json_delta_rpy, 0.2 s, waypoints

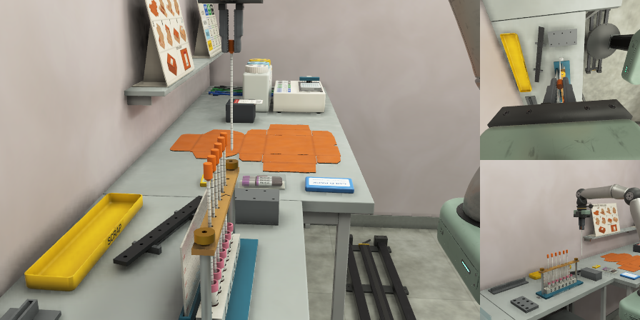R 554 -15 373, 0 0 -100, -100 0 0, 11. Camera 451 895 442, 9 -95 -30, -100 -9 0

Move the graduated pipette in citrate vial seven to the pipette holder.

{"arm": {"position": {"x": 7.8, "y": -39.4, "z": -35.0}, "rotation": {"roll": -0.1, "pitch": 0.0, "yaw": 0.0}, "grip": 0.09}}
